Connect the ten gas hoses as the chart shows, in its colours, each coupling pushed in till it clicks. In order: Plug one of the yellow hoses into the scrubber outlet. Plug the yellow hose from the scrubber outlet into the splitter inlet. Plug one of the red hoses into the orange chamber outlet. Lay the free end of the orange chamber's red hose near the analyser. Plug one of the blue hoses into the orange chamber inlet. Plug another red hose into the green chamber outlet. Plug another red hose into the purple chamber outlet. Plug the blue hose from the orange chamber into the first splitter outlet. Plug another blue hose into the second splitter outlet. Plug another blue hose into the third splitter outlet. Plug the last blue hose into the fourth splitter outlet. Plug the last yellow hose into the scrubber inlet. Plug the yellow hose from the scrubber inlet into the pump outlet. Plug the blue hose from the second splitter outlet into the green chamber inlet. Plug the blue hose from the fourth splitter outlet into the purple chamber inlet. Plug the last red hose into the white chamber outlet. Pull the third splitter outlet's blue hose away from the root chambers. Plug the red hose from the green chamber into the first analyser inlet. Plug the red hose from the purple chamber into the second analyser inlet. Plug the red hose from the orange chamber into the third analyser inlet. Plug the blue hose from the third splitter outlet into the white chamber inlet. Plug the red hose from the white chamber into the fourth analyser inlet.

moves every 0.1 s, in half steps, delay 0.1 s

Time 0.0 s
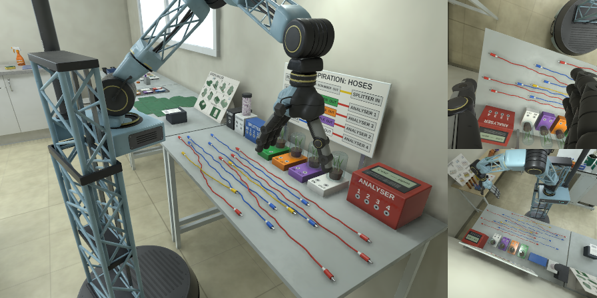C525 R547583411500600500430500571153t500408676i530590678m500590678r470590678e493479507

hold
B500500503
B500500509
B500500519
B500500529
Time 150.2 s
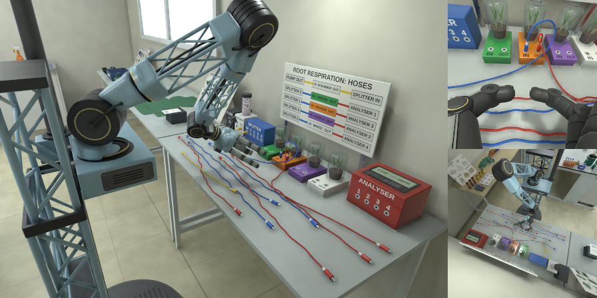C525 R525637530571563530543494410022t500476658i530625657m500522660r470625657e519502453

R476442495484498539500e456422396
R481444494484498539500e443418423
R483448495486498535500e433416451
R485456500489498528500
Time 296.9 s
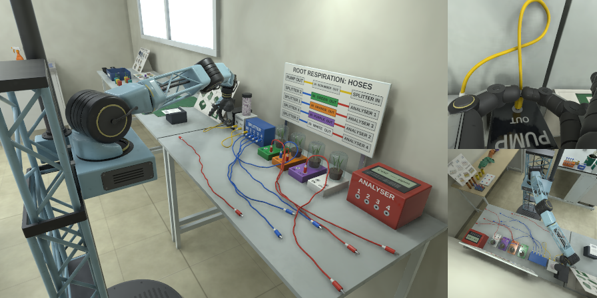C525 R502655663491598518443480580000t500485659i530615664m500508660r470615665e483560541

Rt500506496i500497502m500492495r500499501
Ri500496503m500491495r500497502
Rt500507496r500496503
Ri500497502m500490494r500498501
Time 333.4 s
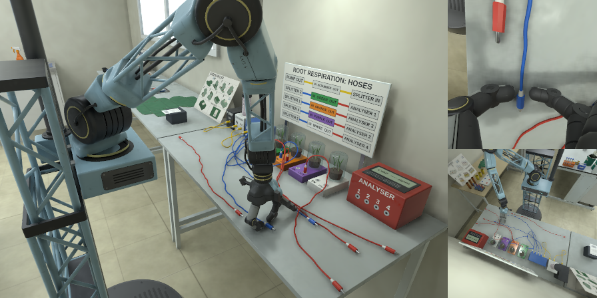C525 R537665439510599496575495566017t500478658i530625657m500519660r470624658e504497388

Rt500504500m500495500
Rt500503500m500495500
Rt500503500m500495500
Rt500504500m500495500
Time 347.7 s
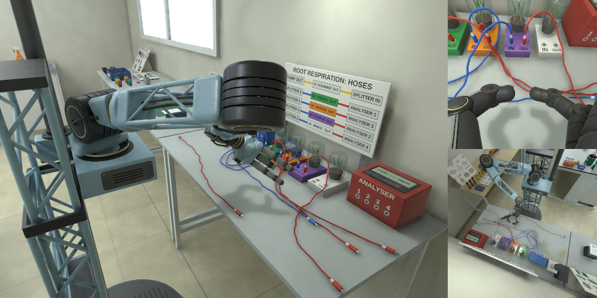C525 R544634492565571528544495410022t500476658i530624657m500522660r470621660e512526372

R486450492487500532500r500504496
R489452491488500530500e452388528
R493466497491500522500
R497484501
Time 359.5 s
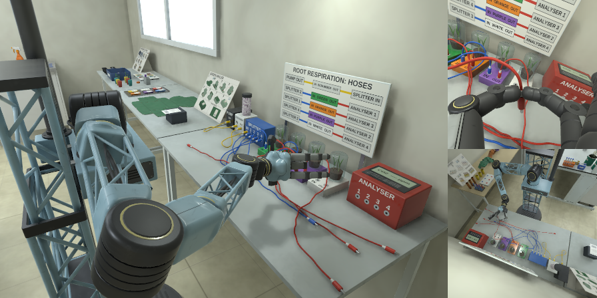C525 R571623473578519560563477426001t500485658i530616664m500509661r470616664e472591330

R576514537533538492500e569614575
R576526537525530493500e570586578
R571536533515520495500e558566571
R562544529507512499500e557528557
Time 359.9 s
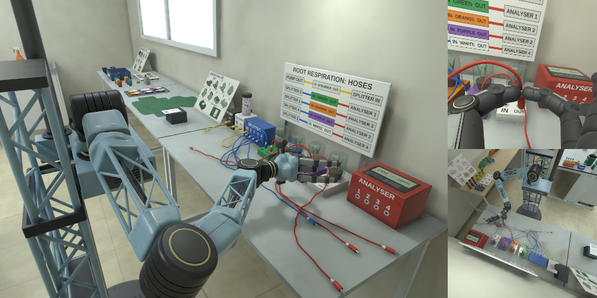C525 R587627480590505544544492411000t500486658i530616664m500509661r470616664e485610344

R554550526e549508544
R553550524e546500540
R551548523e551486540
R549536522e545484538
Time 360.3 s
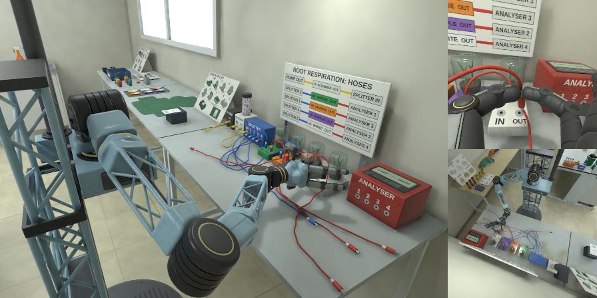C525 R598637485591503541541494409000t500486658i530616664m500509661r470616664e495610353

R542522519e532494532
R524512510e517500518
R509504504
hold
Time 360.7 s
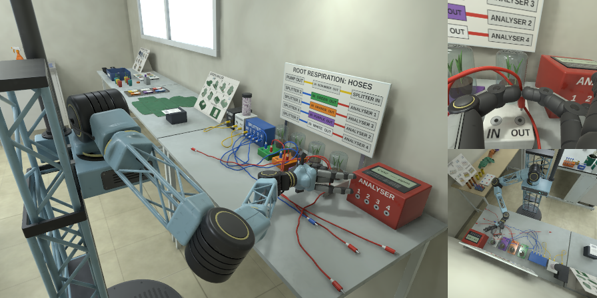C525 R606642489591504540541494409000t500486658i530616664m500509661r470616664e499610358

hold
hold
R496500498
R492502499
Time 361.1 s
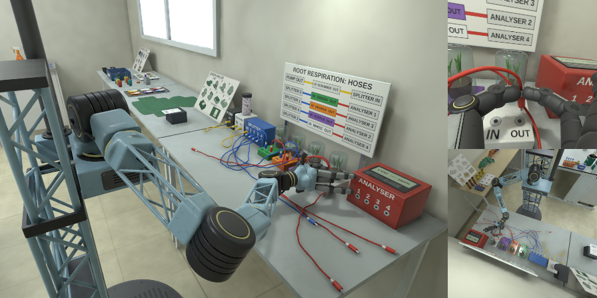C525 R606642489591504540541493409000t500486658i530616664m500509661r470616664e499609357

R490504498
R490504498
R491504496
R489504495
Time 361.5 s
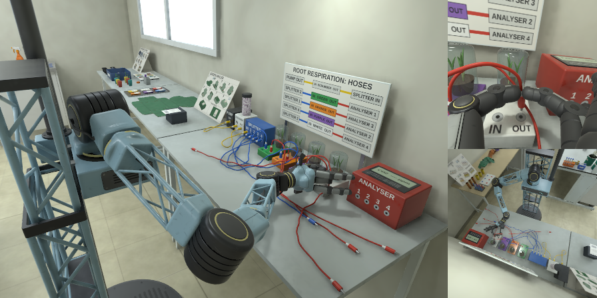C525 R603642488591504540541493409000t500486658i530616664m500509661r470616664e498610357

R489506495
R491506496
R496506498
R499508502
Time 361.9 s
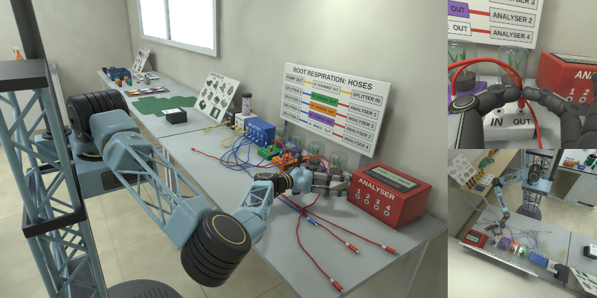C525 R602644487591504540541493409000t500486658i530616664m500509661r470616664e497611356

R503510503
R506508502
R506506500
R506506502e510490506
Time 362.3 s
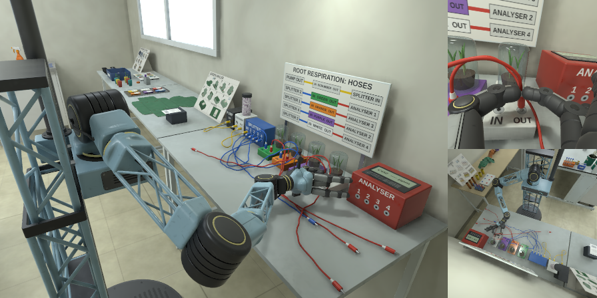C525 R603645488591504540541493409000t500486658i530616664m500509661r470616664e497612357

R506506502e513486505
R506504502e509492506
R504504502e503500503
R504504502e503500503
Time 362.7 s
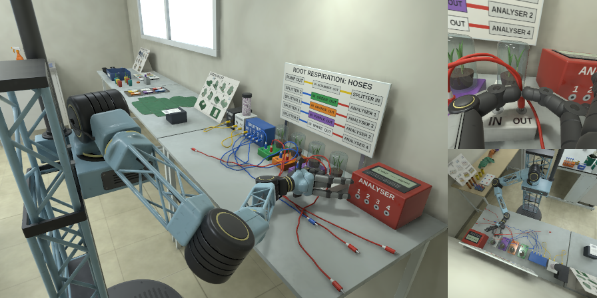C525 R604646488591504540541493409000t500486658i530616664m500509661r470616664e499610358

R504504502
R500500500i500499501m500493496r500499501
hold
hold
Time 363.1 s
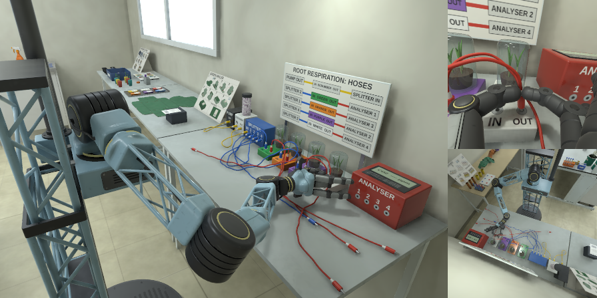C525 R604647488591504540541493409000t500486658i530615664m500509661r470615664e499610358

Rt500504498i500498501r500498501
Ri500497502m500492495r500497502
Rt500505497i500497502m500491495r500497502
Ri500497502m500490495r500497502
R502502496t500506497i500497502m500490494r500497502
R504506491501500498500t500506496i500497502m500489493r500497502
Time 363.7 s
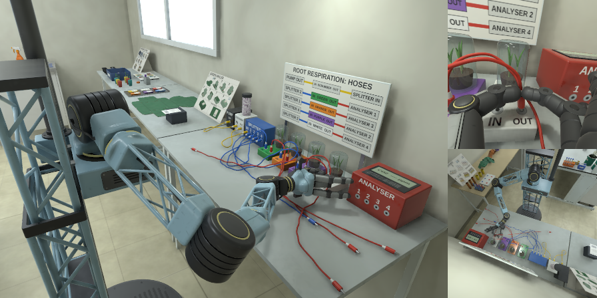C525 R604647488591504540541493409000t500486658i530611667m500509661r470611667e499610358

R504510491t500507496i500496503m500488493r500497502
R502512494t500508496m500487493r500496502
R502512496t500508495i500496502m500487492r500496502
Rt500509495i500496502m500486492r500496502
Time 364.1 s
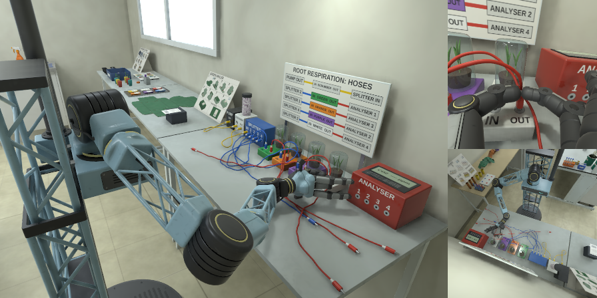C525 R604648487591503541541494409000t500485658i530608670m500508661r470607670e498612358

Rt500510494m500485491r500497502
Ri500497502m500485490r500497502
R501506498t500511494i500497502m500484490r500497502
Rt500511493i500496502m500483489r500497502
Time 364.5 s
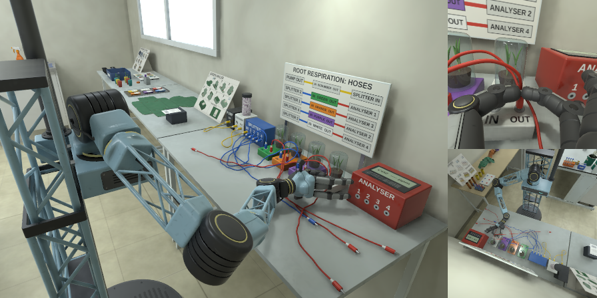C525 R604648487591503541541494409000t500485658i530604672m500508661r470603672e498612357

Rt500512493i500496502r500496502
R502510496i500496502m500482488r500496502
R502514494
R502518494t500513492i500497502m500481487r500497502e502498501
R502522494e507490503
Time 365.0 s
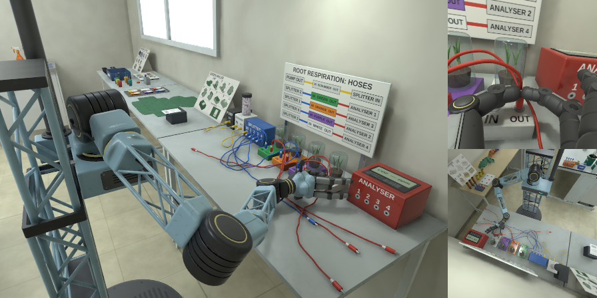C525 R604648487591502541541494409000t500485659i530599674m500508661r470599674e498612358

R503526497497500501500i500497501r500497501
R503522497
R502522496
hold
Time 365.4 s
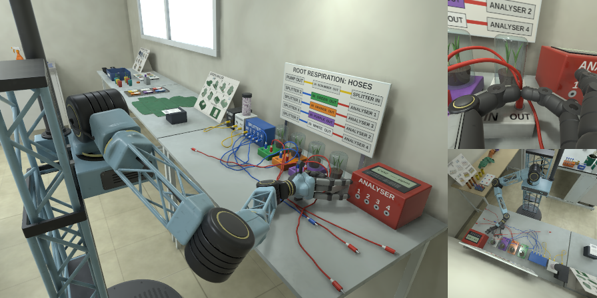C525 R605649487591502541541494409000t500485659i530595676m500508661r470595676e499610358

hold
R501512498
R500502500
R498500499t500508494i500507497m500488491r500507497
Rt500499498i500520489m500501497r500517491
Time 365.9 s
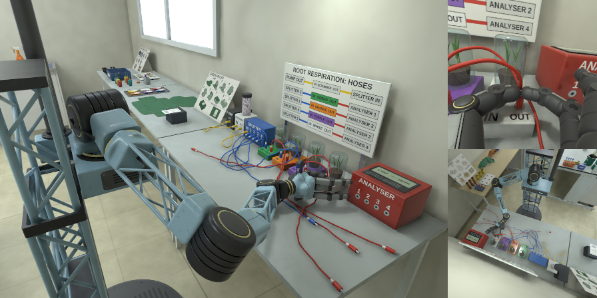C525 R605649487591503541541494409000t500485659i530596675m500508661r470597675e500609358

Rt500493500i500523486m500510499r500522487
Rt500492500i500521485m500512500
R500500500t500492500i500513490m500511501r500514489
Rm500505501
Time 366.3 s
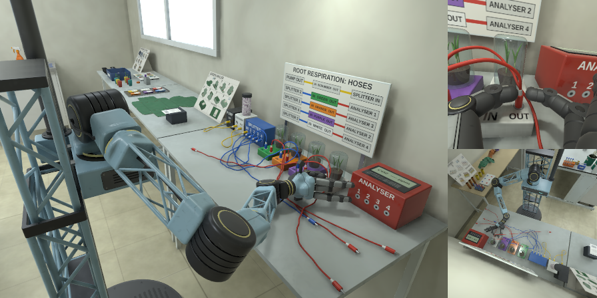C525 R604649487591503540541493409017t500479658i530622659m500518660r470619662e500609358

Rt500499500r500506495
hold
hold
R480498492t500499500m500502500
R456494480
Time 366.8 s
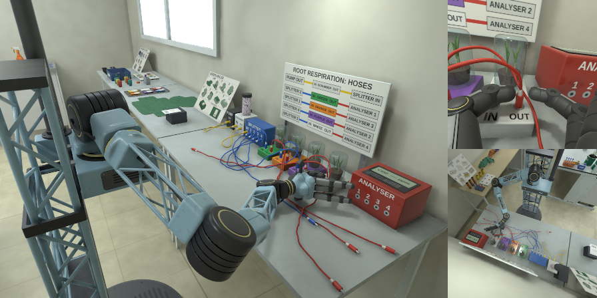C525 R604649487591503541541493409020t500477658i530625657m500520660r470625657e499609357

R433492469499500502500
R423492462498500506500e452488448
R420490459492500519500e448474442
R422488458485500531500e454452443
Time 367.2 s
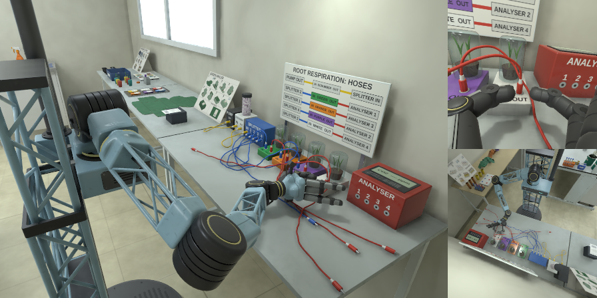C525 R590648480591507540541493409022t500477658i530625657m500522660r470625657e490606347

R423484460482500538500e462436446
R425484461482500538500e468430452
R427484462484500539500e471432460
R436480466484500539500e481422466
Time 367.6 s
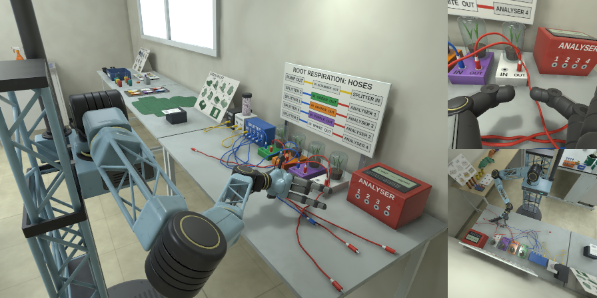C525 R574645471586534538542493410022t500476658i530625657m500522660r470625657e482593336

R452468474483498536500e499412482
R463458481483498536500e510402491
R467456485484500534500e517404500
R473452487484500534500e522402509
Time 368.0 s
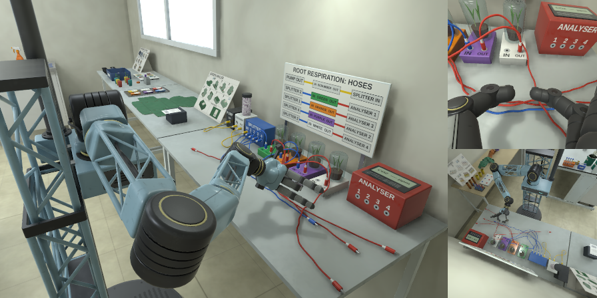C525 R563639466574559533544495410022t500476658i530625657m500522660r470625657e482576333

R480450492484500534500
R483450493484500534500e528370522
R485448494485500533500
R485452494487500532500
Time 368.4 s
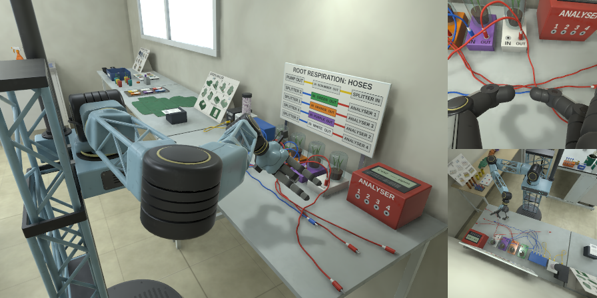C525 R558630463558577525545495411022t500476658i530625657m500522660r470625657e487552337

R489460495489498526500
R494478500494498515500
R500492500
hold
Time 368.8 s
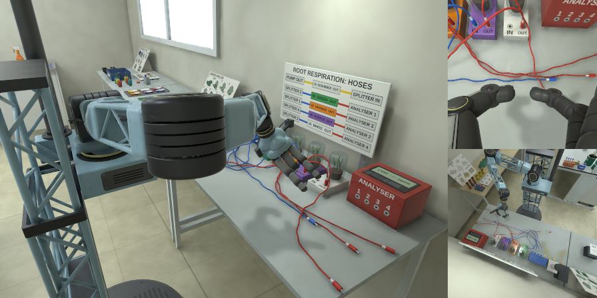C525 R556624462546586520546496411023t500476658i530625657m500522660r470625657e488540341

hold
R497506512488488502500
R493512523476476505500e541466543
R489520537468464509500
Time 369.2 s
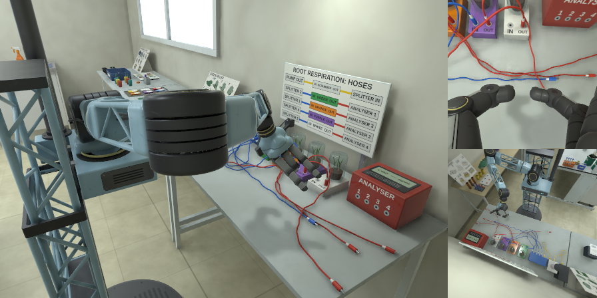C525 R555624463544588518551492414023t500476658i530625657m500522660r470625657e492536345

R487526542465456512500
R484530550464450514500e569464586
R484532556467450517500e570480589
R482536560471448518500e569494591
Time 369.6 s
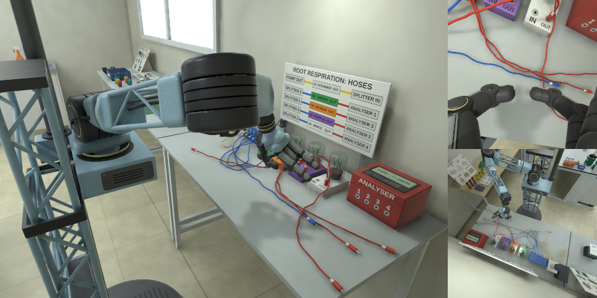C525 R552630473532594508577479440023t500476658i530625657m500522660r470625657e506529362

R478540565475446520500e567508590
R476544570480446522500e564524586
R474548574485446522500e561536585
R476554570489450521500e554548574
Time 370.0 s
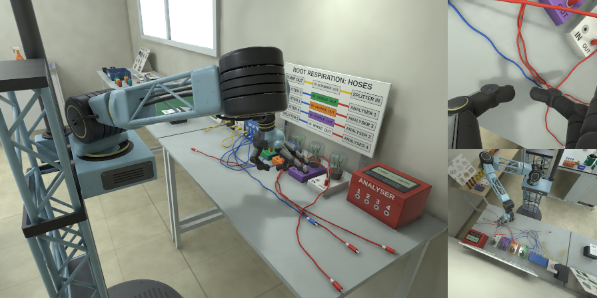C525 R547639486516599501596485478023t500476658i530625657m500522660r470625657e519533381

R478560565495458517500e545556559
R487556538498474510500e529548535
R495546513
R498526499
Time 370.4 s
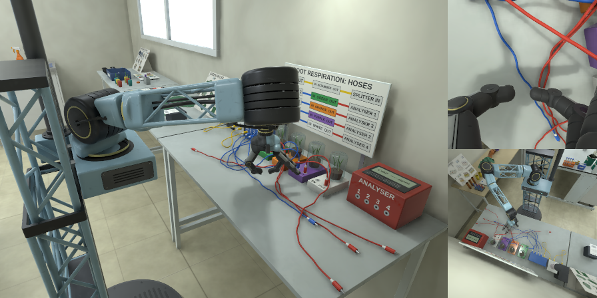C525 R543651497505600500600495504023t500476658i530625657m500522660r470625657e526543390

hold
hold
hold
hold
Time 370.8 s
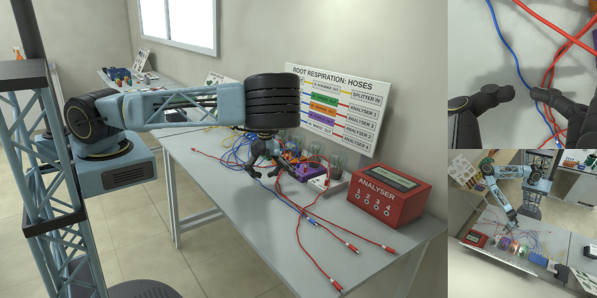C525 R543653497505600500600495503023t500476658i530625657m500522660r470625657e526544390

hold
R502504501
R502510501
R503512499
R503510499
